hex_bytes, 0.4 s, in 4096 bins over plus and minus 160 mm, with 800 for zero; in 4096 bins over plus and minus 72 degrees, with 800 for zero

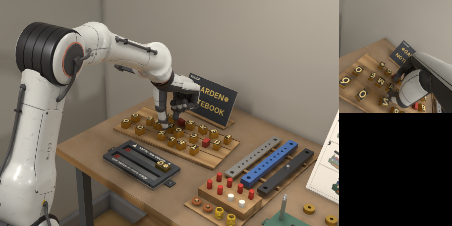R 26 816 1320, 2 100 2, 53 -3 85, 19, tips 21 38 176, 21 95 178, 9 62 105, -14 57 93, -30 56 84. Base. Camera 870, 1 52 86, 100 -3 0

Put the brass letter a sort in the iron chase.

80380B8B17F580C803F0B80282D8008107AB801800800800800800800800800800800800800
